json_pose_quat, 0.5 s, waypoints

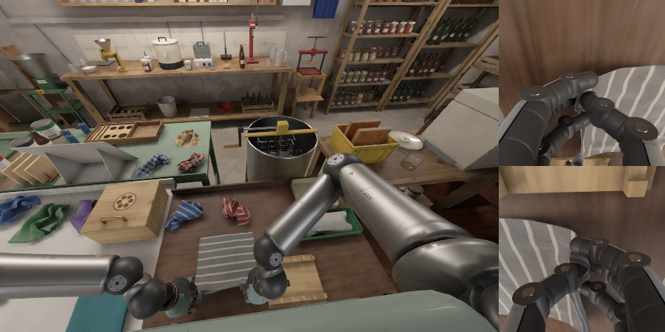R 224 -25 52, 8 20 -98, -100 -1 -9, 0, tips 0 -3 145, 23 -2 144, 0 12 149, -23 -4 144. L 223 172 57, 9 -21 -97, 100 1 9, 0, tips 0 7 145, 23 5 144, 0 -10 149, -23 4 144. Base. Camera 133 -7 778, 68 -8 -73, -11 -99 0
{"right": {"position": [0.224, -0.025, 0.052], "rotation": [0.100, -0.711, 0.695, 0.040], "gripper": 0.000, "thumb": [0.000, -0.003, 0.145], "index": [0.023, -0.002, 0.144], "middle": [0.000, 0.012, 0.149], "ring": [-0.023, -0.004, 0.144]}, "left": {"position": [0.223, 0.172, 0.057], "rotation": [0.107, 0.703, 0.702, -0.045], "gripper": 0.000, "thumb": [0.000, 0.007, 0.145], "index": [0.023, 0.005, 0.144], "middle": [0.000, -0.010, 0.149], "ring": [-0.023, 0.004, 0.144]}, "base": [0.000, 0.000, 0.000]}

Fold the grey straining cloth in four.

{"right": {"position": [0.226, -0.024, 0.054], "thumb": [0.000, 0.008, 0.140], "index": [0.023, -0.001, 0.145], "middle": [0.000, 0.000, 0.144]}, "left": {"position": [0.223, 0.173, 0.059], "rotation": [0.103, 0.703, 0.702, -0.049], "thumb": [0.000, -0.004, 0.140], "index": [0.023, 0.006, 0.144], "middle": [0.000, 0.003, 0.144]}}
